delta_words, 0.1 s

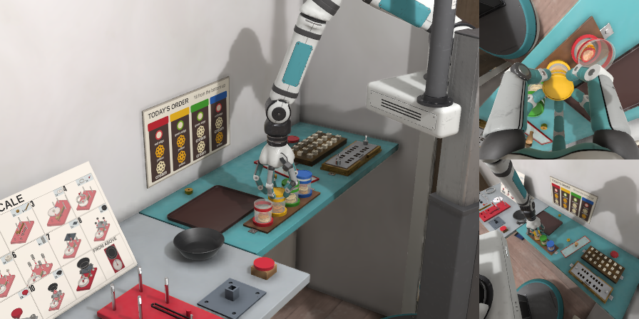R 103 889 1837, 0 100 0, -76 0 65, 48, tips 0 -34 146, 31 -10 145, 18 24 146, -19 25 146, -32 -11 146. Base. Camera 971, 0 40 92, 100 1 0

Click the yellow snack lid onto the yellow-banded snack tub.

R right 1 down 1 close 13t500502500i496501499m498496499r503497499l504502499 B500500500
